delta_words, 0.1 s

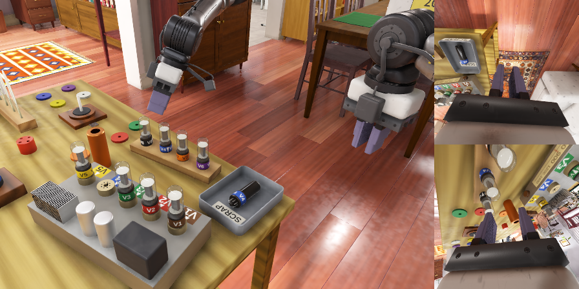R -137 361 690, -37 89 -26, 2 -27 -96, 44. L 263 297 450, 0 100 0, 62 0 -79, 14. Base. Camera 519, 1 57 82, 100 -2 0

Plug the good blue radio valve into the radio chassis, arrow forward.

R right 2 down 2 tipaway 4 cw 11 tipright 13 L right 0 B500500500
